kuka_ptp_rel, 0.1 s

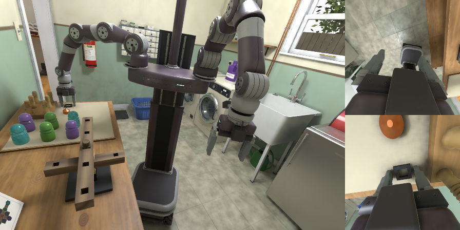R joints 96 79 8 68 0 26 -125, 15 -652 825, 0 0 -100, 49 -87 0, 61. L joints 8 41 16 82 0 40 -8, 514 251 1039, 0 0 -100, 0 -100 0, 94. Torso joints 849. Base. Camera 932 73 1351, -89 -2 -45, -10 98 15

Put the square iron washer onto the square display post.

R: PTP_REL {A1 0.00, A2 -0.05, A3 0.03, A4 0.06, A5 0.00, A6 -0.06, A7 0.00}
R: GRIP(20.5)
